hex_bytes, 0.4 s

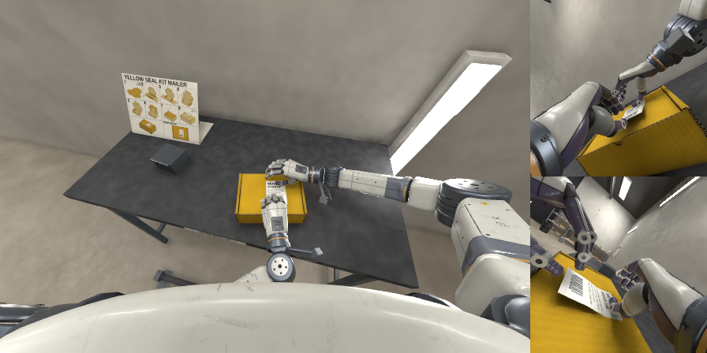R 33 568 401, -69 71 15, -69 -71 15, 34, tips 16 26 120, 21 75 126, 4 75 125, -12 76 122, -27 78 109. L 42 561 293, -5 65 75, 6 76 -65, 15, tips 15 -32 124, 21 -62 125, 4 -61 125, -13 -62 122, -28 -65 109. Base. Head 0 54. Camera 677, 0 81 59, 100 0 0

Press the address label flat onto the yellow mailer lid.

8008008008008008007038008008008008008008008008008008008008008008008077FF7F3800800800D97800800800800800800800800800800800800800800800800800800800800
